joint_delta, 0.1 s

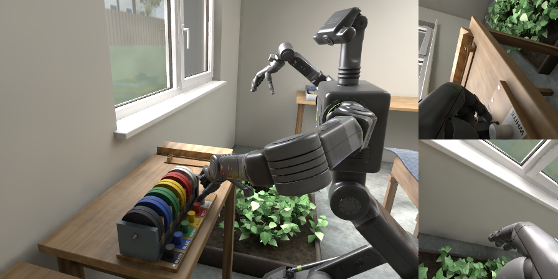R joints 117 98 -74 123 -100 99 -136, 330 -470 305, 0 0 -100, 91 -42 0, 96, tips 15 -12 123, 21 106 124, 4 106 125, -13 107 122, -28 104 102. L joints 101 68 -123 121 75 -17 -45, 440 199 48, 57 -2 -82, 1 100 -2, 21, tips 15 -21 124, 15 -70 126, 7 -44 67, -10 -41 61, -22 -40 55. Torso joints 256. Base. Camera 191 988 534, 26 -91 -33, -96 -28 1

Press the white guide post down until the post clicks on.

L500500500500500500500499t500499500i500500500m500500503r500500502l500500503 B500500500
